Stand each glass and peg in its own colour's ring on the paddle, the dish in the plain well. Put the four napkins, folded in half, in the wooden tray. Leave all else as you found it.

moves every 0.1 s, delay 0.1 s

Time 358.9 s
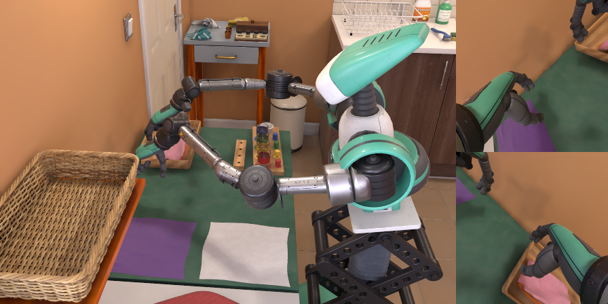C531 R445716623500600500401500489064t515507624i524586625m506586625r490540566l479539560e549674657 L441716573500600501596500472063t515493624i524414625m506414625r490459566l479461560e523682507

hold
hold
hold
hold
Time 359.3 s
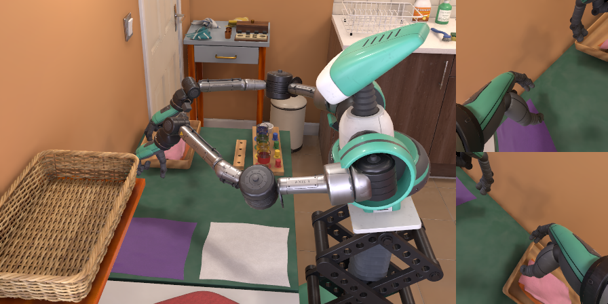C531 R446716623500600500401500489064t515507624i524586625m506586625r490540566l479539560e549674655 L441716573500600500596500472063t515493624i524414625m506414625r490459566l479461560e523682505

hold
hold
hold
R501500494t500506500i500494500m500495500 L501500493t500494500i500506500m500505500
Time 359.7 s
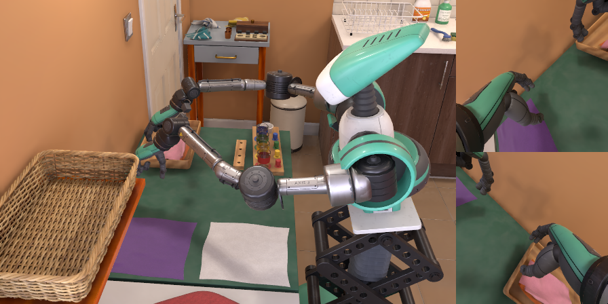C531 R446716623500600500401500489064t515507624i524586625m506586625r490540566l479539560e549674655 L441716573500600500596500472063t515493624i524414625m506414625r490459566l479461560e523682505

R501500485 L501501485
R501501475t500506500i500494500m500495500 L501501475i500506500m500505500
R501502468t500504500i500495500m500495500 L501501468t500496500i500505500m500505500
R502503461t500504500i500496500m500495500 L501502460t500496500m500505500
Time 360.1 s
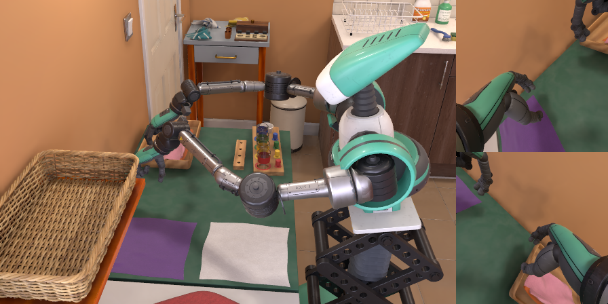C531 R446716616500600500401500489052t515513624i524580625m506581625r490540566l479539560e548675654 L442716566500600500596500472052t515487624i524420625m506419625r490459566l479461560e523684500

R502503455t499500500i500499500m500499500 L502503454t500496500
R503502452t500505499i500497500m500497499r500500499l500500499e487499482 L502503451i500501500
R503502452t500501500i500499500m500499500r499500500l501500500e487498480 L502503451t500492499i500505500m500504499r500500498l500500498
R502502452t500504500i500498500m500497500r500500499e487499478 L502503452t500499500i500501500m500501500r500501500l501500500
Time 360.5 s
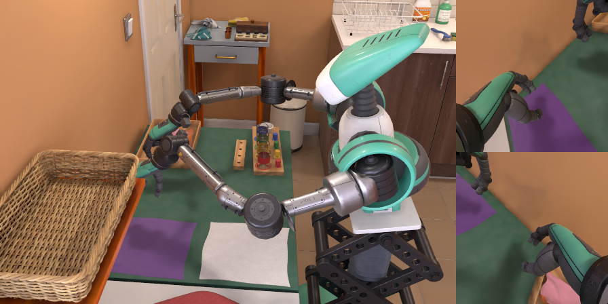C531 R447718597500600500401500489045t515517624i524576625m506577625r490540566l478539559e543675647 L442718547500600500596500472044t515483624i524423625m506424625r490459566l479461559e525688484

R502503452t500500501i500501500m500500501r500500501e486500475 L502502452500501500500m500499500
R502503453 L502503451i500498500l500500501
R502502453500501500500t500499500m500501500 L502503451r500500501e514499467
R503503452 L502503452t500501500
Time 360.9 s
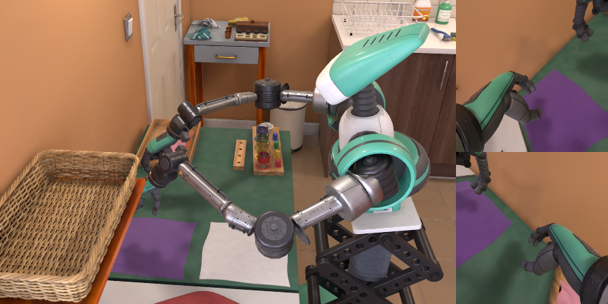C531 R448719577500600500401500489044t515518625i524576625m506576626r490540567l479539560e538675637 L443719526500600500596500471043t515482624i524424625m506424625r490460566l479461559e531690469

R503503453r500500499 L502502453
R502503458 L502502457
R502502464 L502501464
R502501474 L502502473
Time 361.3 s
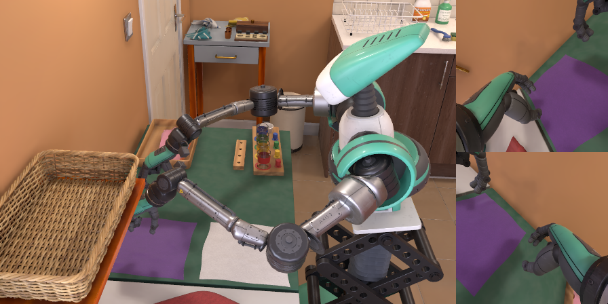C531 R449720558500600500401500490044t515518624i524577625m506577625r490540566l479539560e533676624 L444720508500600500596500471043t515482624i524424625m506423625r490460566l478461560e537690457

R501501482e497497486 L501501481
R501500491 L500501490
hold
R500499500
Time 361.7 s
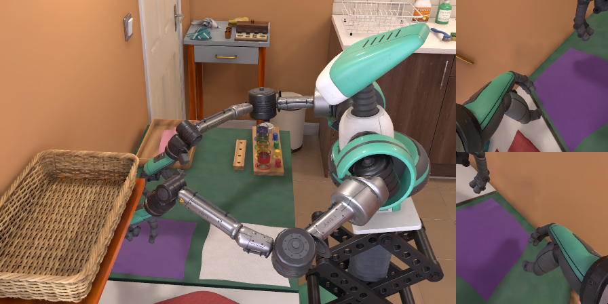C531 R449721552500600500401500490044t515518624i524577625m506577625r490540566l479539560e532675618 L444721501500600500596500471043t515483624i524424625m506423625r490460566l478461560e540690453

hold
hold
L501499500
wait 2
R500509500 L499509500
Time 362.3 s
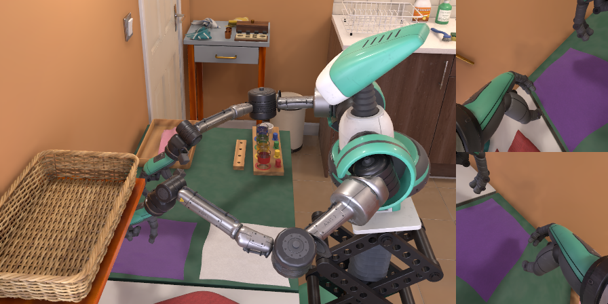C531 R449721552500600500401500490044t515518624i524577625m506577625r490540566l479539560e532675618 L444721501500600500596500471043t515483624i524424625m506423625r490460566l478461560e540690453

R500519500 L498519499
R499529499 L497529498
R498534499500500499500 L496534497499500500500
R499538499 L496537498499500499500
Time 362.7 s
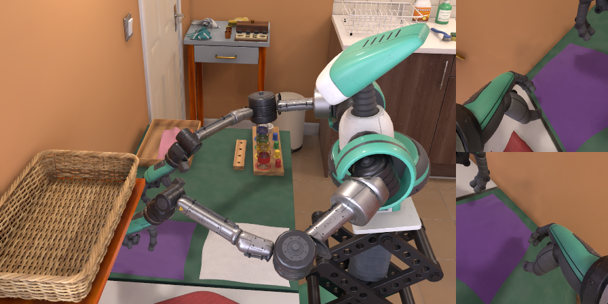C531 R449729552500600500401500489044t515518624i524577625m506577625r490540566l479539560e532678617 L443729500500600500596500471043t515483624i524424625m506423625r490460566l478461560e541692454

R499537500 L497537498e501508504
R499531500 L497531498
R499524500500500500500 L498523498
R500513500 L499512499
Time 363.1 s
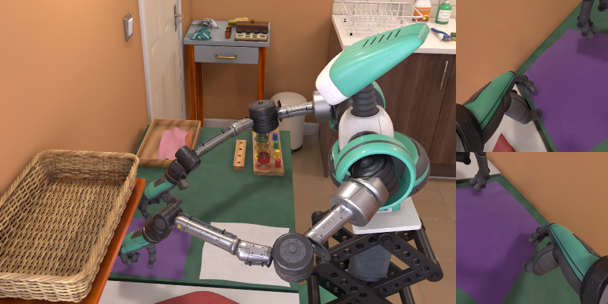C531 R448744551501600500401501489044t515517624i524577625m506577625r490540566l479539560e533685614 L442744499501600500596499471043t515483624i524424625m506423625r490460566l478461560e541696456

R500504500 L500504500
hold
hold
hold
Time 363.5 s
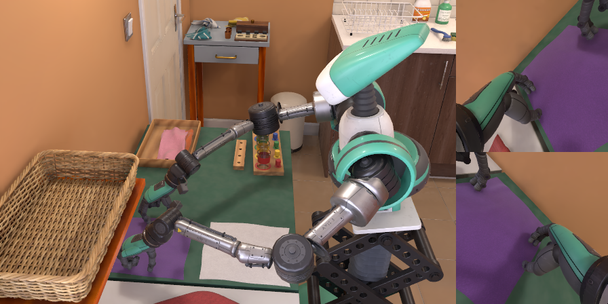C531 R448746551501600500401501489044t515517624i524577625m506577625r490540566l479539560e534687613 L442746499501600500596499471043t515483624i524424625m506423625r490460566l478461560e541697456

hold
R500501500 L500501500
R500503500 L500502500
R501504500 L501503500
R501503500 L501503499
R500503500 L500503499
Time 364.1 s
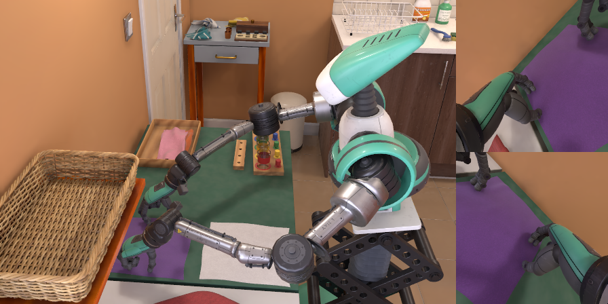C531 R448747551501600500401501489044t515517624i524577625m506577625r490540566l479539560e534687613 L442747499501600500596499471043t515483624i524424625m506423625r490460566l478461560e541698456

R500504500 L500503500
L500503500
R501504500 L500504500
hold
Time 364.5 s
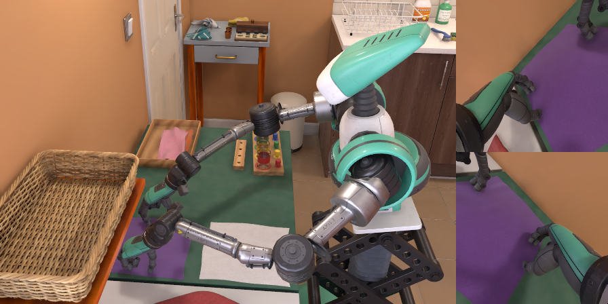C531 R448747551501600500401501489044t515517624i524576625m506577625r490540566l479539560e534687612 L442747499501600500596499471044t515483624i524424625m506424625r490460566l478461560e541698457

R500505500m500499500
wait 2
Rt500503500i500498500m500498500 Lt500497500i500502500m500502500
Rt500505500i500496500m500496500 Lt500495500i500504500m500505500
L500505499i500504500
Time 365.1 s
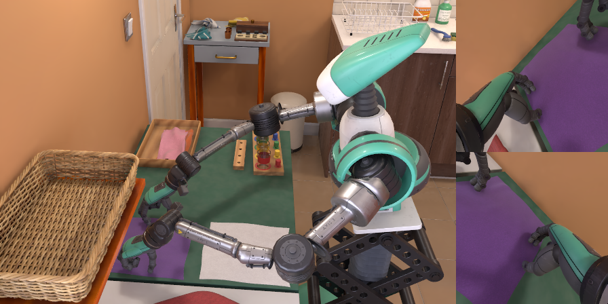C531 R448747551501600500401501489044t515517624i524576625m506576625r490540566l479539560e534687612 L442747499501600500596499471043t515483624i523425625m506424625r490460566l478461560e541698457

Ri500495500m500496500 Lt500495500i500504500
Rt500506500m500496500 Lt500494500i500504500m500505500
Ri500495500m500496500 Li500504500m500505500
Rt500501500i500495500m500496500 Lt500499500i500504500m500505500
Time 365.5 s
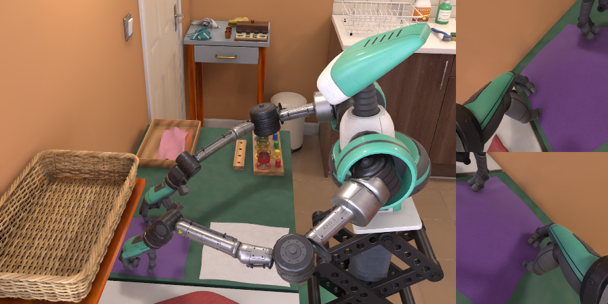C531 R448747551501600500401501489040t515518625i524575626m506571625r490540566l479539560e534687612 L442747499501600500596499471037t515481625i523430625m506428625r490460566l478461560e541698457

Ri500494500m500496501 L499505500i500504500m500505500
Ri500499499m500496500 Li500504500m500505500
Rm500495500 Li500504500m500505500
R501505501m500494500 Li500504500m500505500
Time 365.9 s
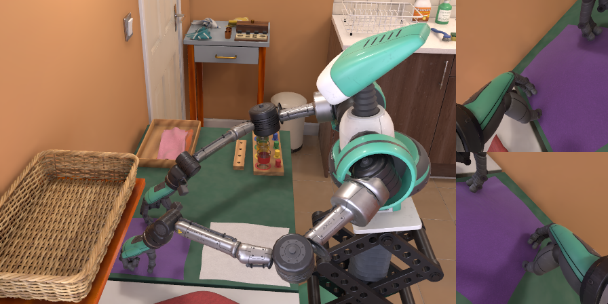C531 R448747551501600500401501489038t515517625i524572625m506568625r490540566l479539560e534687612 L442747500501600500596499471034t515483625i523435625m506432626r490460566l478461560e541698457

Rm500497500 Li500504500m500500499
Rt501507499i500499500m500498499 L501505499i500504500
Rt501511498i500496500m500496498r500500497l500500498 Li500504500
Rt501513498i499495500m500494498l500500497 Li500505500
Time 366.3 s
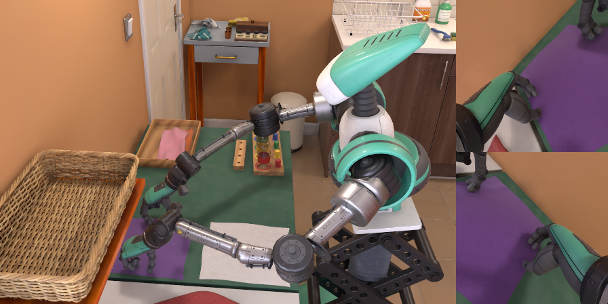C531 R448747551501600500401501489036t515519625i524573625m506567625r490540566l479539560e534687612 L442747499501600500596499471031t515481625i524439625m506432625r490460566l478461560e541698457

Rt501512498r500500497 Li500506500m500499501
Rt501509498i499495499m500497499r500500497l501500497 Lt500494499i500503499m500501500
Rt500505499i500495499m500497499r500500497 Lt501489498i499504498m500504499r500499498l501500498
R501505501m500497500r500500497l501501498 Lt501486497i499506497m500506498r500500497
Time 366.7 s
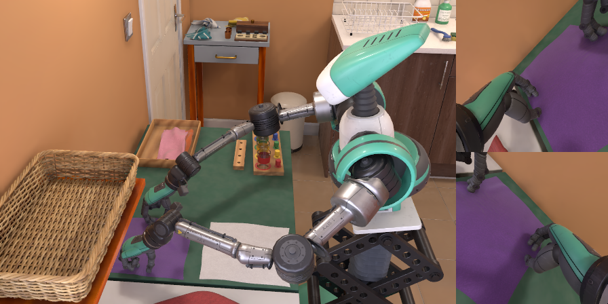C531 R448748551501600499401501489019t516532622i523569625m506561623r490540562l479539556e534687612 L441747499500600500596500471026t515478624i524441626m506432625r490460566l478461559e541698457

Rt500502500r500500497l500500498 Lr500500497l501500497
Rt500502500i499495500l500500498 L502505499t500494499r500500497
Rt500502500m500498500r500501497l500500498 Lt500497500i499505499m500502500r500500497l500500498
R502505501501500499500t500503500i499494500l500501498 Lt499503503i500497501m500501502r500500503l500500503
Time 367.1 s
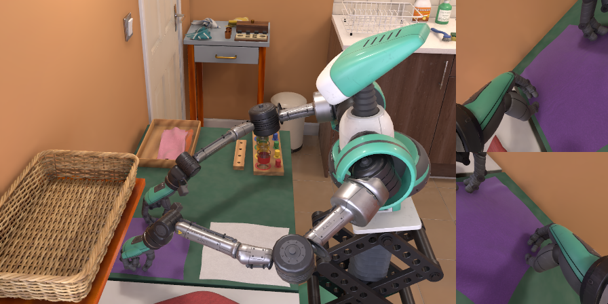C531 R448748551500600499401500489014t516534622i523568625m506558624r491540559l479539553e534688613 L442747500500600500596500471010t516466622i524443624m506438623r490460562l479461556e541698457

Ri500493499m500498500 Lt499502503m500501502
Rt500503500m500498500r499501499l500501499 L501505499t499500502m500502502
R499500500500500500500t499497502i500501500m500499502r499499509l500499508 L499501500500500500500t500497500m500504500
Rt499498502m500498502 L499501500t500495500m500505500
